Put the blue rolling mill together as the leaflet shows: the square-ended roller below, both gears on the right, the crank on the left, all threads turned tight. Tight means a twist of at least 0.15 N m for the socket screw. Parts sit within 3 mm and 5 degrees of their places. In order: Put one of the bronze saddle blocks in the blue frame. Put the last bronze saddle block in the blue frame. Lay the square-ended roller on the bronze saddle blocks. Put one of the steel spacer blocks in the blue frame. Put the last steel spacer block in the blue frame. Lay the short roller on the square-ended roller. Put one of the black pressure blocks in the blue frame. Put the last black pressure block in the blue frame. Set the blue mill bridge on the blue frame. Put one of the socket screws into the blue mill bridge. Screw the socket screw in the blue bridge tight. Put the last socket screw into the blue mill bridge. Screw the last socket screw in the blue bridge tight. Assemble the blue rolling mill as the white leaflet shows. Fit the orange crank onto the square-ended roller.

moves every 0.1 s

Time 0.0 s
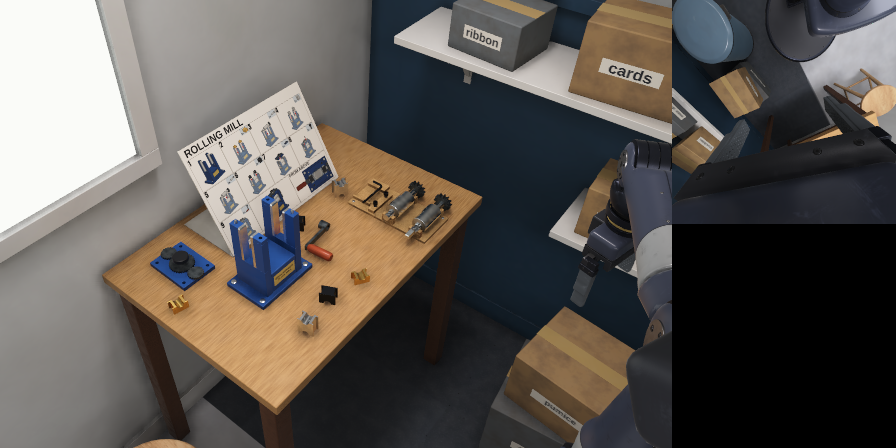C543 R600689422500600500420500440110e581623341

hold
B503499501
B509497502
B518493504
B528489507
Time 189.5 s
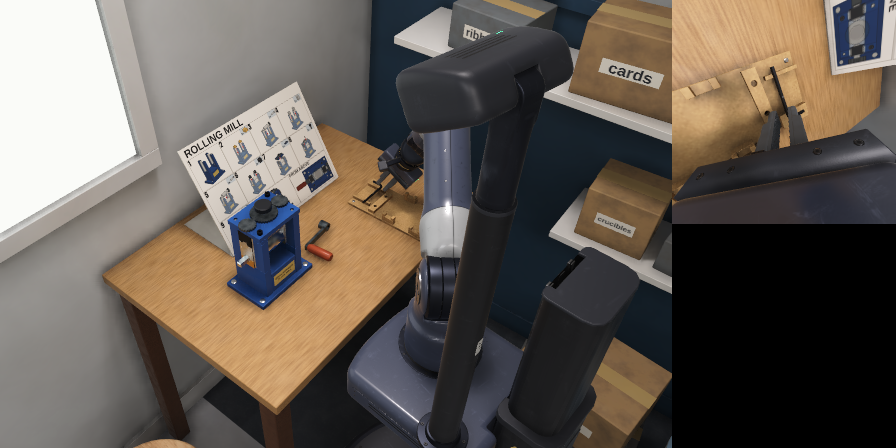C543 R526779593461587532433450555015e548665519

hold
hold
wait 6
R496506502
R493513505500499500500
R492515506
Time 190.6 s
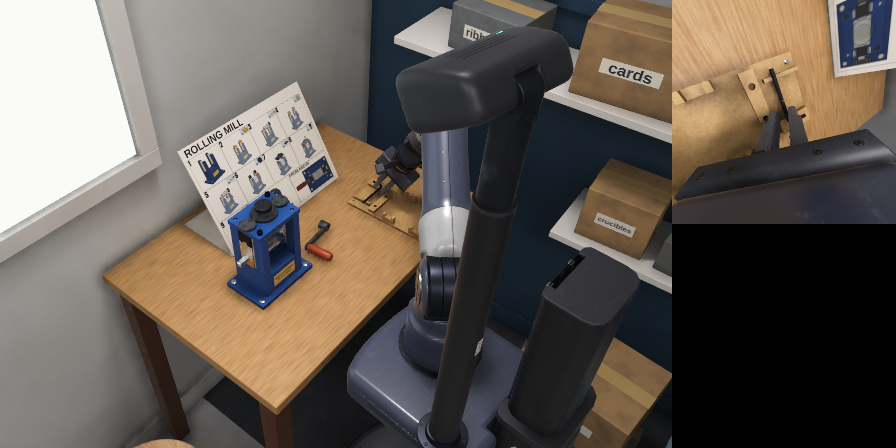C543 R524783595461587531433450554015e547667521

R493513506
R495510504
R497508502
hold
hold
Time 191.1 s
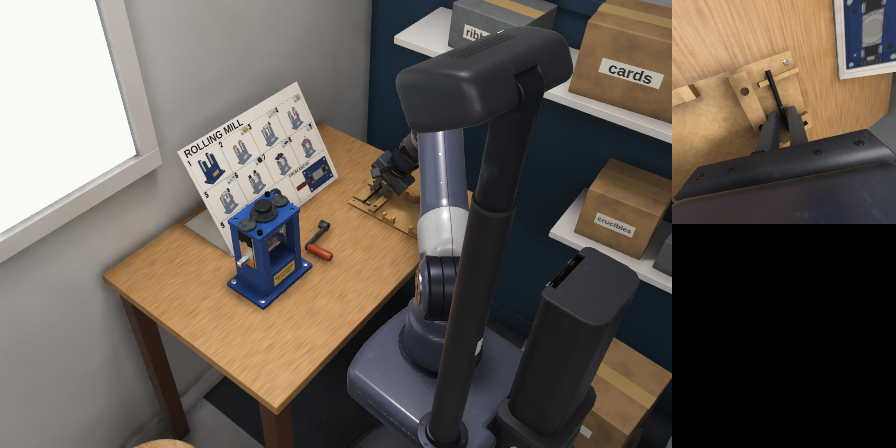C543 R522787596461587531433450554015e546672523

R500499499500499500485
hold
hold
hold
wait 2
R500488499
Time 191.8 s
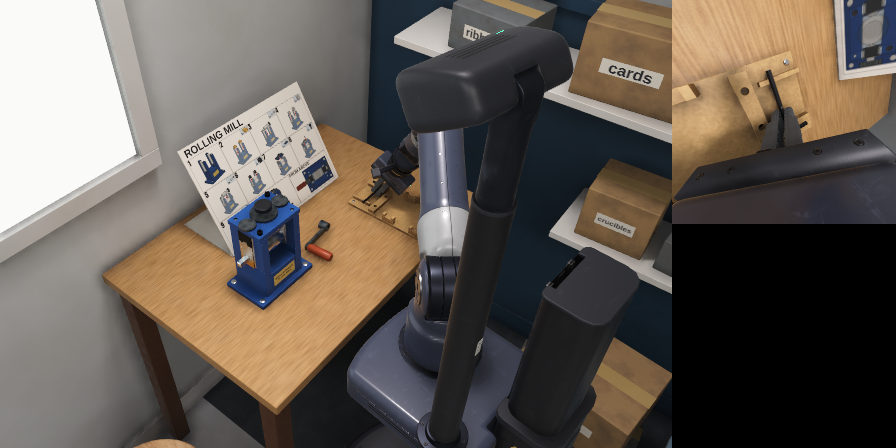C543 R522787596461587531432450554006e546672523

R499477498500501501500
R494469495497505503500
R488468491493510506500
R484472488491512508500
R483480487490512509500
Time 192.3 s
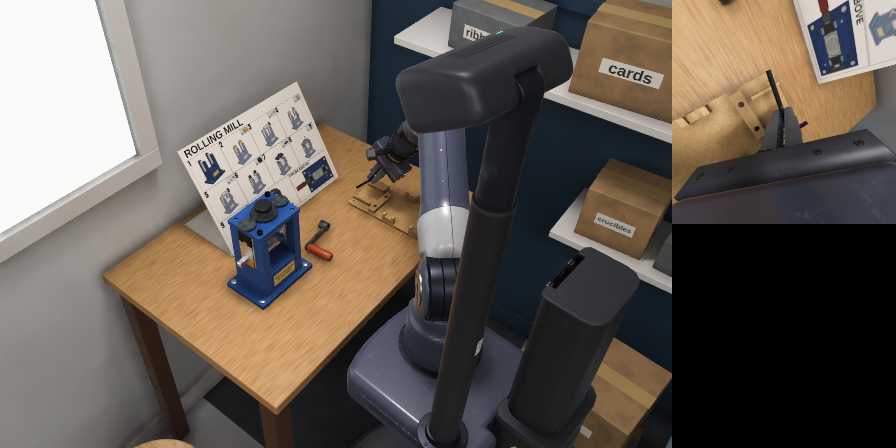C543 R518773593458586529443450566006e544662517

R483484486489513510500
R484485487490513509500
R484485487489512508500
R483485486489512508500
R483485487489512508500
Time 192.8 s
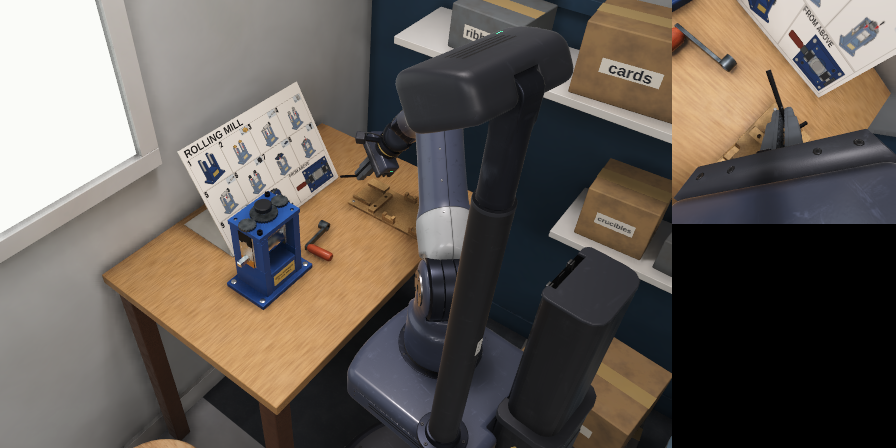C543 R508765586450584522469459586006e542656513

R484484486489512508500
R484484487488512508500
R483484487488512508500
R484485487488512508500
R484485486488512507500
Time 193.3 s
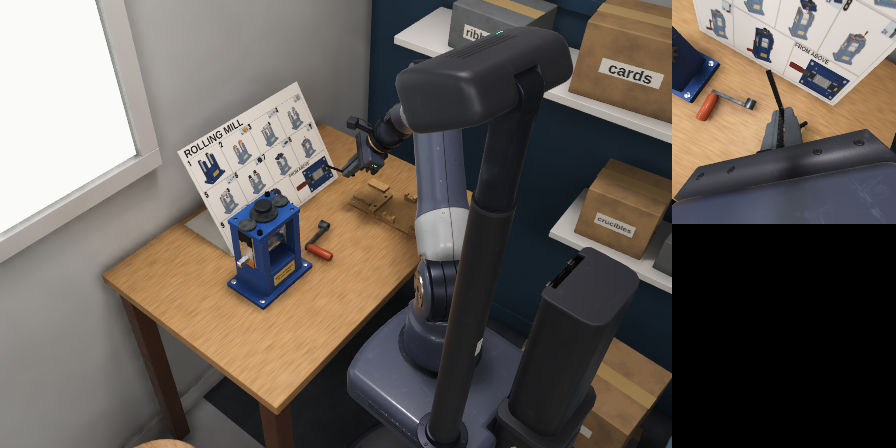C543 R499757579442580516496477597006e540652509

R484484487487512507500
R483484486487511507500
R484484487487511507500
R484485487487511506500
R484485487487511506500
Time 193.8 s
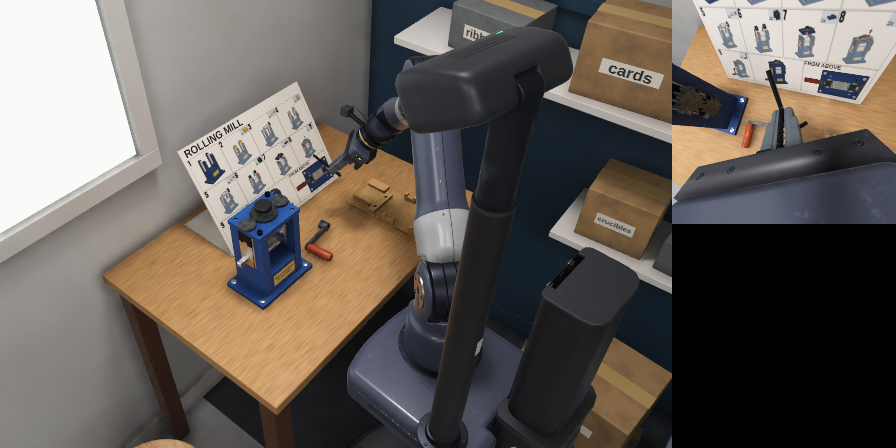C543 R490748572435576510519503598006e537647504

R484484487486511506500
R484484487486511506500
R484484487486510506500
R484485487486510506500
R484485487486510505500
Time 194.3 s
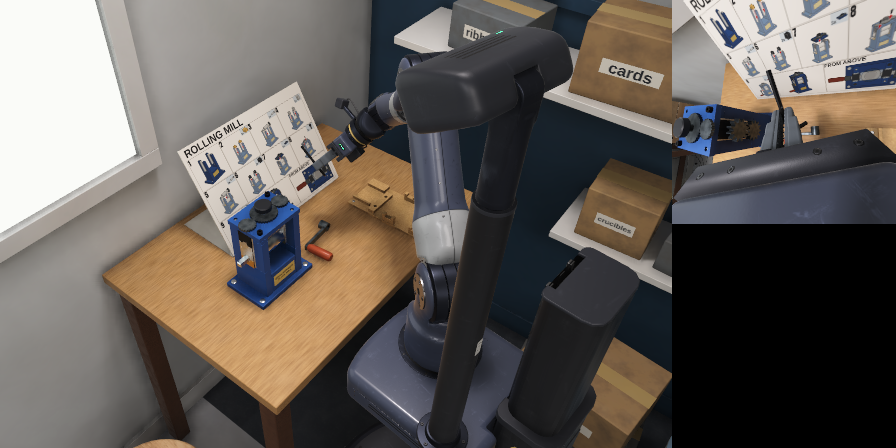C543 R481740565429570505536531588006e535644500

R484484487485510505500
R484484487485510505500
R484484487485509505500
R484484487485509505500
R484485486485509505500
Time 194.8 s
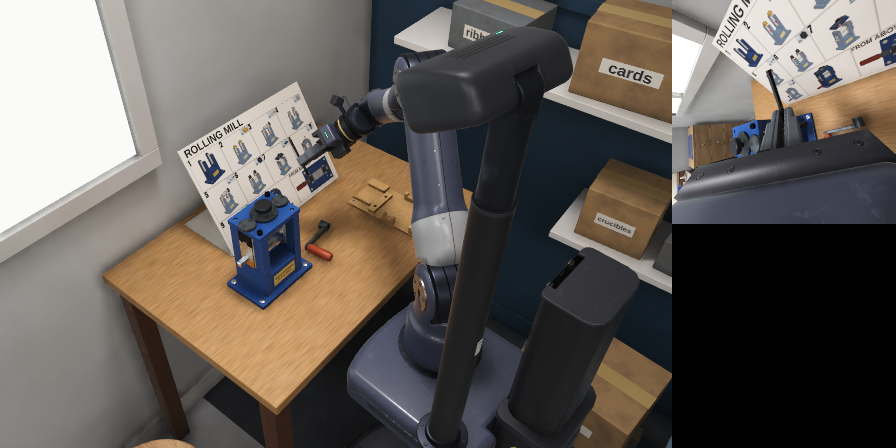C543 R472732558423564499547557567006e533641496

R484485486484509504500
R484486487484509504500
R483487486484509504500
R483489486484508504500
R483490486484508504500
